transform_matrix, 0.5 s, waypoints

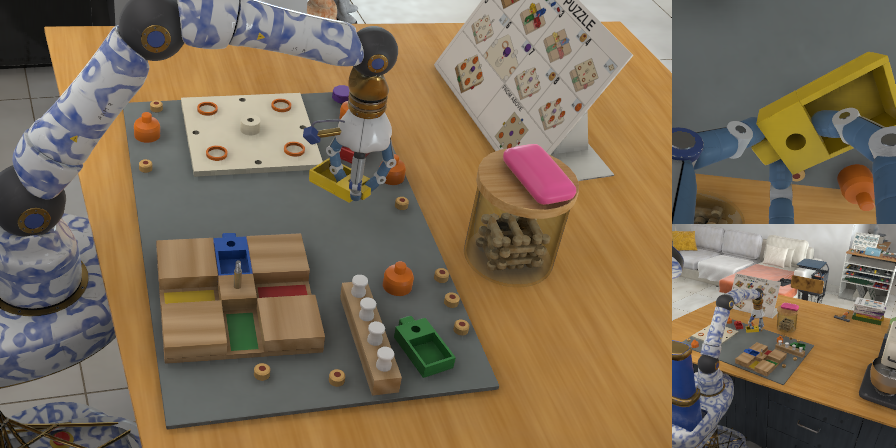R 580 -42 87, 1 -1 -100, 47 88 -1, 33, tips 0 -23 145, 27 15 147, -18 8 145. Base. Camera 17 -1304 1152, 30 71 -64, 94 -32 9
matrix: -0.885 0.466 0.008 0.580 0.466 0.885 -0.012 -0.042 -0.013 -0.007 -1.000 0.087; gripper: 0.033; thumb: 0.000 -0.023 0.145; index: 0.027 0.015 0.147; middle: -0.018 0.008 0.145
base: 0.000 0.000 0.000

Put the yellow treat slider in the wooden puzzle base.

matrix: -0.403 0.915 0.000 0.479 0.914 0.403 -0.041 -0.080 -0.038 -0.016 -0.999 0.128; gripper: 0.019; thumb: 0.000 -0.017 0.143; index: 0.011 0.006 0.141; middle: -0.006 0.007 0.141
